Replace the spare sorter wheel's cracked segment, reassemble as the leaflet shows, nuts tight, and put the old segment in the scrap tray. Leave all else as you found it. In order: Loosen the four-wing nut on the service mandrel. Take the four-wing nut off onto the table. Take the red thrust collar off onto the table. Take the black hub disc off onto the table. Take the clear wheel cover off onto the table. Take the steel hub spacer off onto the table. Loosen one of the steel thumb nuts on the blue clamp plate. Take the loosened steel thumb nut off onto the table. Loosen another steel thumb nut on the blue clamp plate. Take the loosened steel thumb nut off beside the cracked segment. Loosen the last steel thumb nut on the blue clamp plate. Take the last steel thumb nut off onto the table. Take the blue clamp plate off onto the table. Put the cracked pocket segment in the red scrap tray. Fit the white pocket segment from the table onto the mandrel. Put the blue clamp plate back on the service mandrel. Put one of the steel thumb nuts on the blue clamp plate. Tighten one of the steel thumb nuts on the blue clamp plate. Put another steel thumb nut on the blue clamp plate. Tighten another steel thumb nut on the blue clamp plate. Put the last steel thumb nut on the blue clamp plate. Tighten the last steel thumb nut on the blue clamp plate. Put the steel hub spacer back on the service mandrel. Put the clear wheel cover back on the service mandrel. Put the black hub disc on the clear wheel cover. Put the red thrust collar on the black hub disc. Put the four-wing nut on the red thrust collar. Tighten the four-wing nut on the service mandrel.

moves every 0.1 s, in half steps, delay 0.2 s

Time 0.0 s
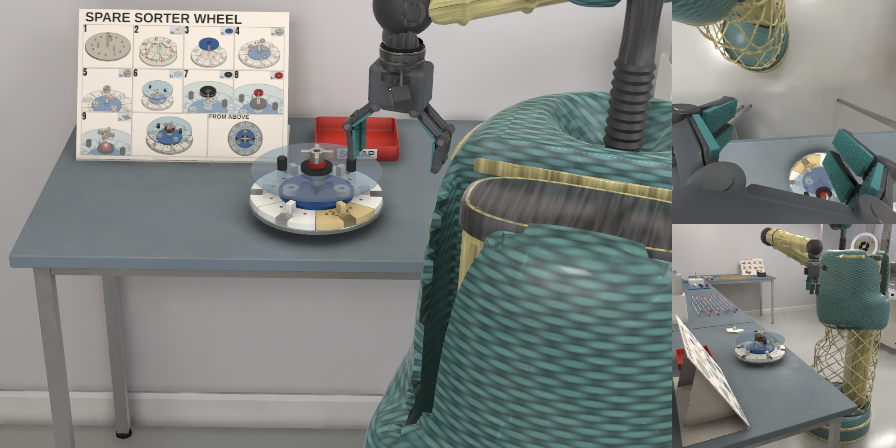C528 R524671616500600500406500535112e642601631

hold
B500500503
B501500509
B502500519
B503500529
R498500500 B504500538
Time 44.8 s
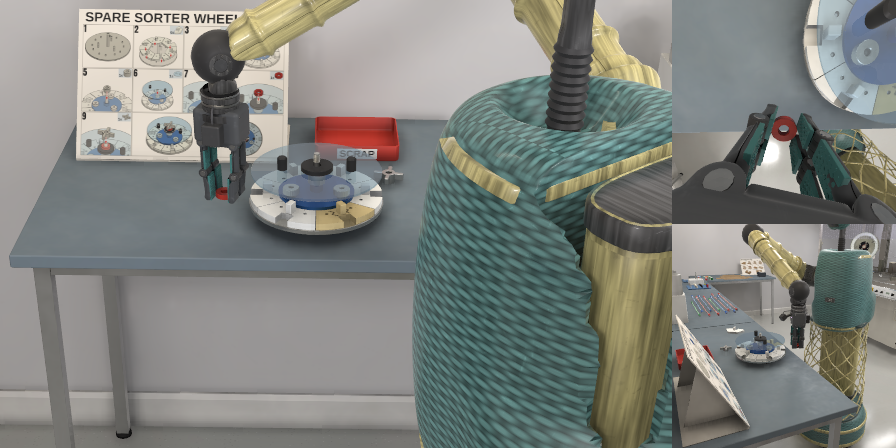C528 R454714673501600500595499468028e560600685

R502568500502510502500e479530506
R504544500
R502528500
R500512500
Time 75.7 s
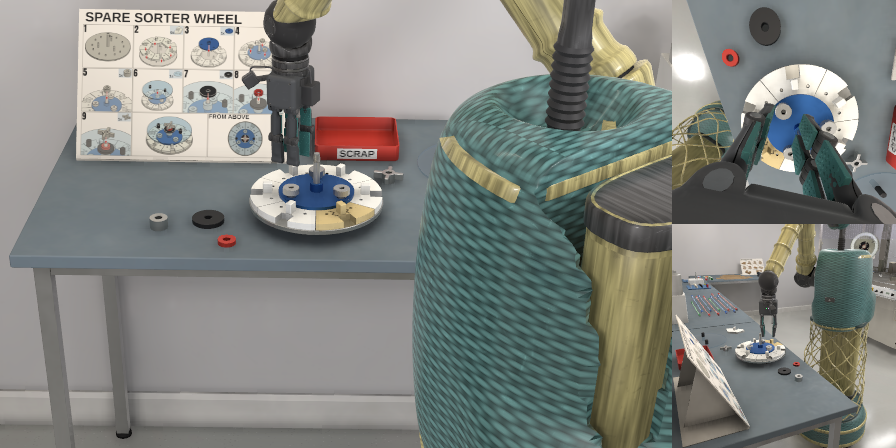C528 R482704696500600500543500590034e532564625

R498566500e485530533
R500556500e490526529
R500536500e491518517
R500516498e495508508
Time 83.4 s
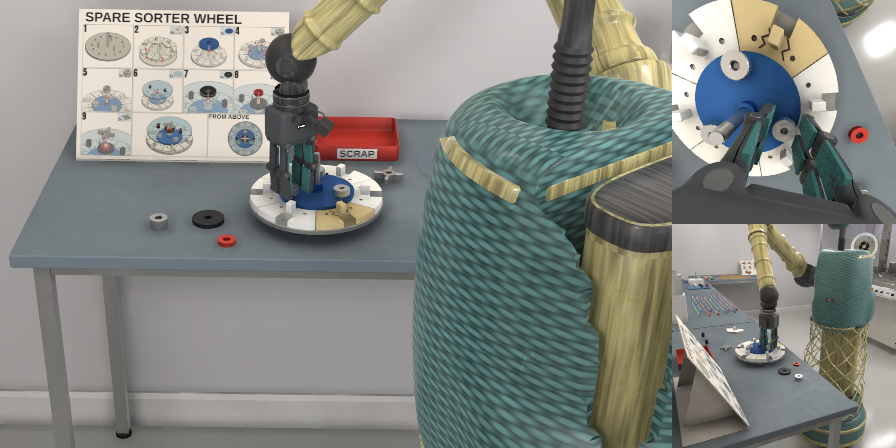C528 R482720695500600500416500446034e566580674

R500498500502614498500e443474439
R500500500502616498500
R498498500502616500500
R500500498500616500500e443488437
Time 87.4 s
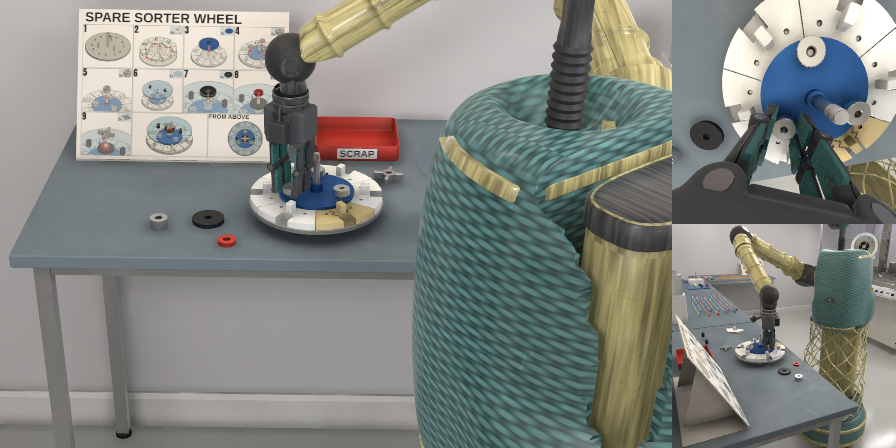C528 R482720696500600501592501460026e587604696

R502498500498396498500
R502498498498394498500e513532515
R502498498498394498500
R502498498498394498500e511532513
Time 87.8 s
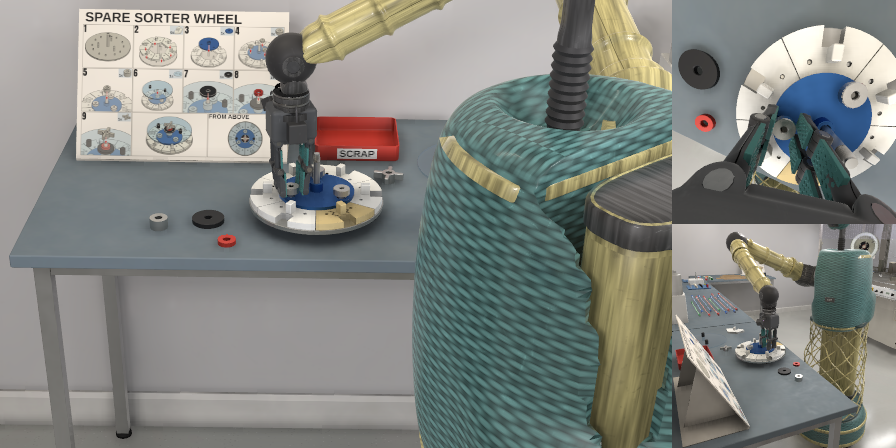C528 R482720696499600501593501537026e590611700

R502498498498404498500
R500498498500424498500
R500498498500450498500
R500500498500478498500
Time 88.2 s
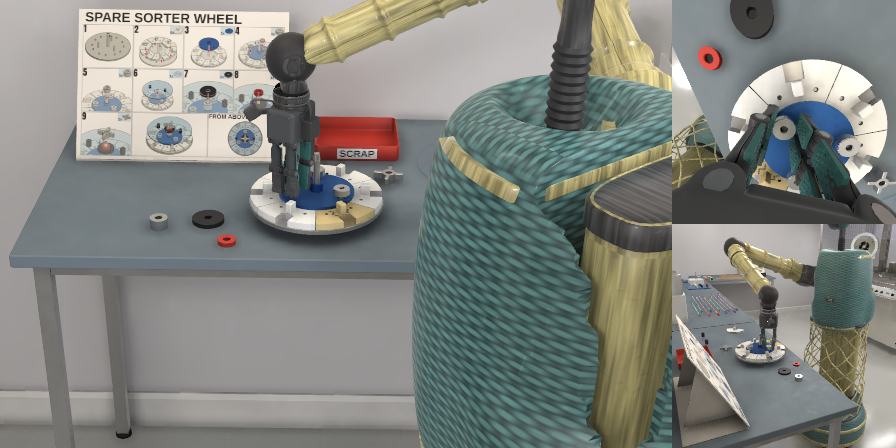C528 R482719696499600500541500591026e593618703

Re500506502
hold
hold
hold
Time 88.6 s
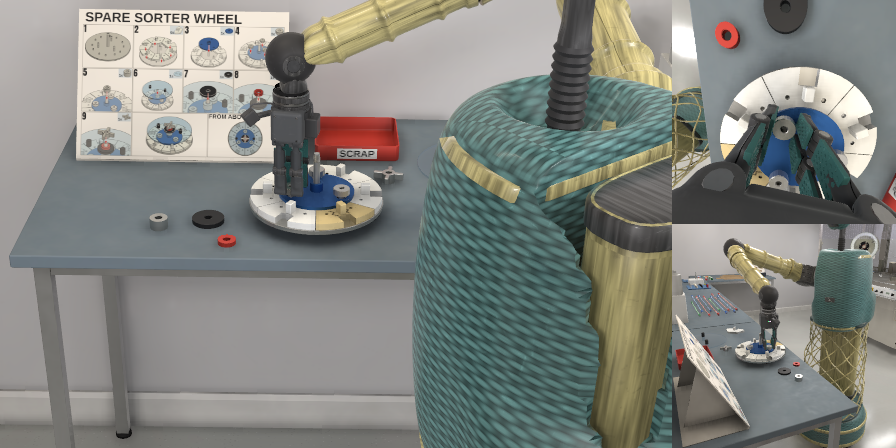C528 R482719696500600500520500598026e594619703

R500500498500500498510
R500500498500500498508
hold
R500498498500500500500
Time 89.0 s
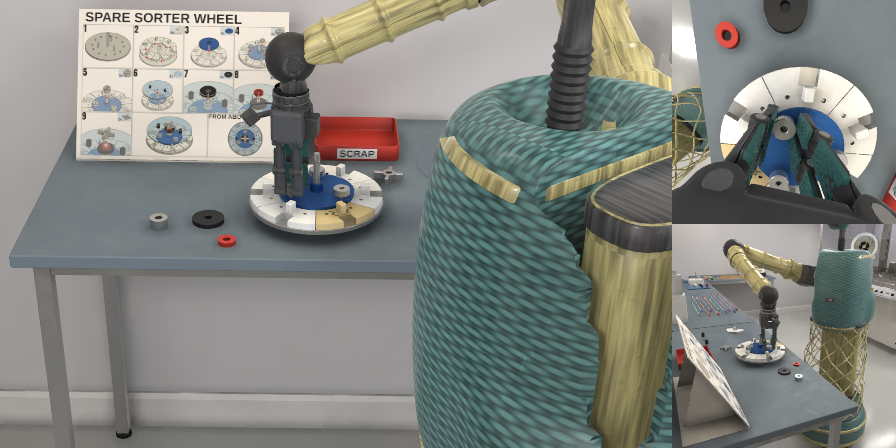C528 R482719696500600500520500598030e594620703

R500498500500512500500
R500500500500536500500
R500500500500564500500
R500498500502586500500e493480491
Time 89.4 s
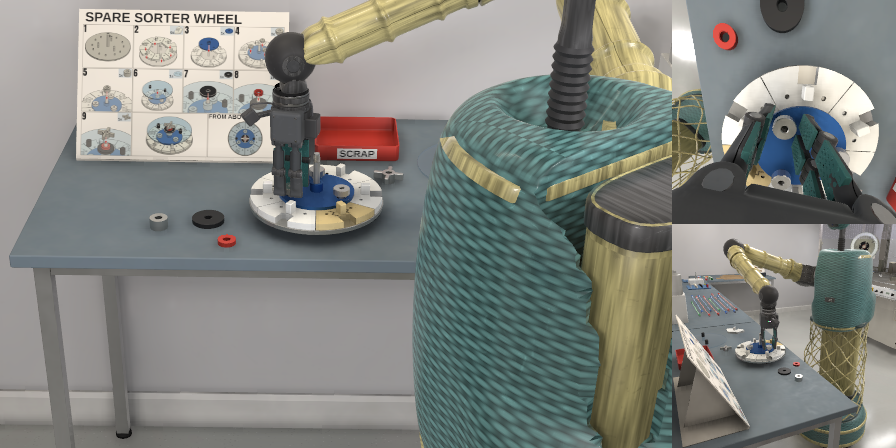C528 R482720696500600500527500596035e593619703

R500498498502600500500
R500500498500606500500e487474489
R498498500500606500500
R500500500500606500500e485468485
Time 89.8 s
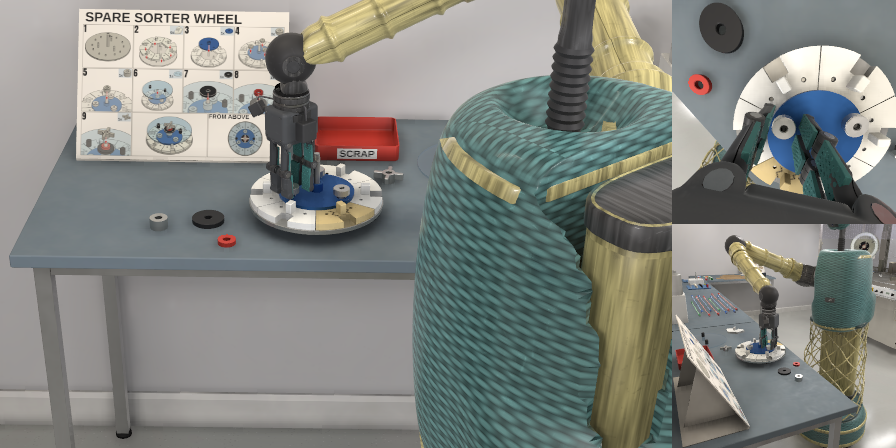C528 R482720696500600500580500560035e592615701

R500498500502606500500e485470485
R500500500502606500500
R498498500500604500500e482466480
R498498498500606500500
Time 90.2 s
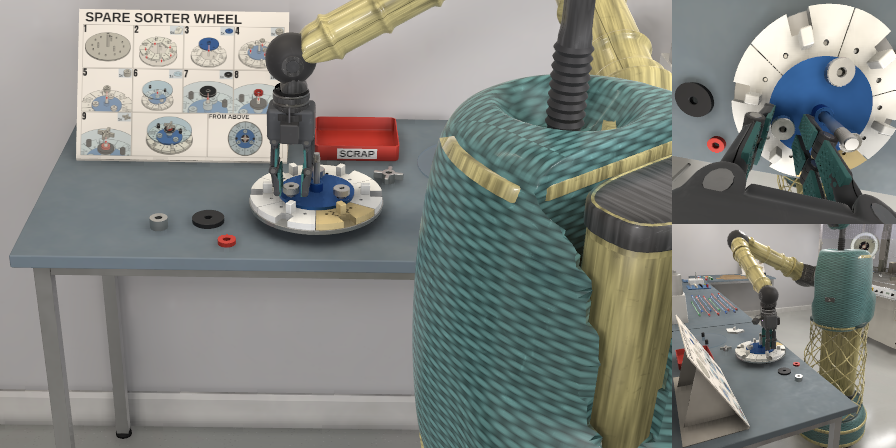C528 R482720696500600500599500484035e589608698

R500498500502610500500e478462476
R500498498502610498500
R500500500500610500500
R500500500500612500500e471458467
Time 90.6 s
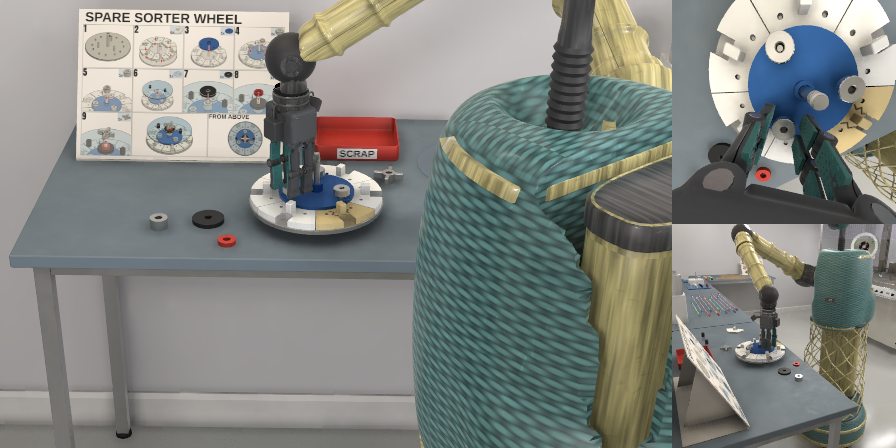C528 R482720696500600500557500418035e584600693

R500498500500616500500
R500498500500614500500e461456459
R500498498502614498500e457456456
R500500498502616498500
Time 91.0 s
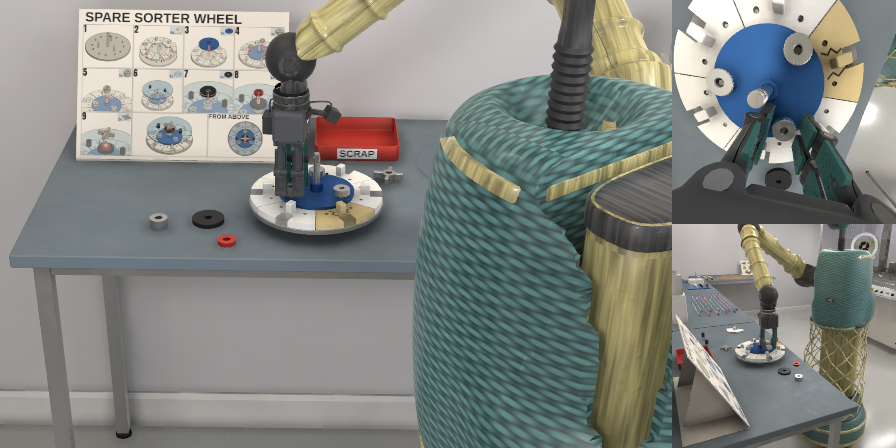C528 R482720696500600500476500403035e577590686

R500500498500616500500
R498498500500616500500e449460444
R500498500502616500500
R500500500502616498500e443466439
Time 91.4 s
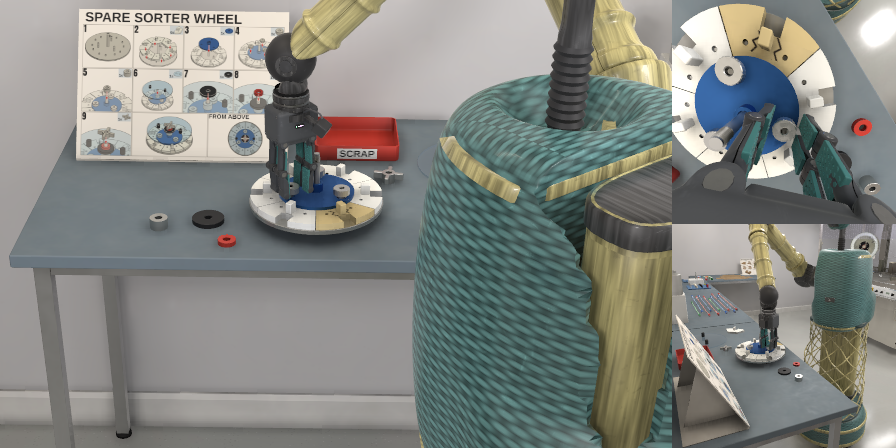C528 R482720696500600499411500455035e567581675

R498498498502616498500
R498498500500616500500
R500498500500614500500e445482439
R500498500502616500500
